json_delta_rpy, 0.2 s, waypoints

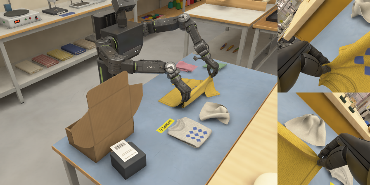R 678 -166 85, 7 0 -100, 100 0 7, 1, tips 12 30 105, 18 43 106, 2 44 106, -11 39 102, -23 40 92. L 679 164 87, 7 0 -100, -100 -1 -7, 0, tips 13 -31 105, 19 -43 106, 3 -41 106, -10 -38 102, -23 -39 92. Base. Camera 1236 -1188 882, -56 63 -55, 76 65 -4

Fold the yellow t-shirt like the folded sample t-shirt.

{"right": {"position": {"x": 1.9, "y": -0.6, "z": 20.4}, "rotation": {"roll": 0.0, "pitch": -1.2, "yaw": 0.0}, "grip": 0.00, "thumb": {"thumb_x": 3.2, "thumb_y": 24.0, "thumb_z": -10.8}, "index": {"index_x": -1.0, "index_y": -12.2, "index_z": -5.1}, "middle": {"middle_x": 1.1, "middle_y": -7.6, "middle_z": -3.7}, "ring": {"ring_x": 0.0, "ring_y": -0.1, "ring_z": 0.0}, "little": {"little_x": -0.1, "little_y": 0.4, "little_z": 0.0}}, "left": {"position": {"x": 1.6, "y": 1.0, "z": 19.9}, "rotation": {"roll": -0.1, "pitch": -1.5, "yaw": -0.2}, "thumb": {"thumb_x": 2.2, "thumb_y": -22.5, "thumb_z": -10.1}, "index": {"index_x": -3.7, "index_y": 15.2, "index_z": -7.0}, "middle": {"middle_x": 0.8, "middle_y": 7.7, "middle_z": -4.5}, "ring": {"ring_x": 0.0, "ring_y": -0.2, "ring_z": 0.0}, "little": {"little_x": 0.0, "little_y": 0.1, "little_z": 0.0}}, "base": {"forward": -0.1, "left": -0.2, "turn_left": 0.0}}
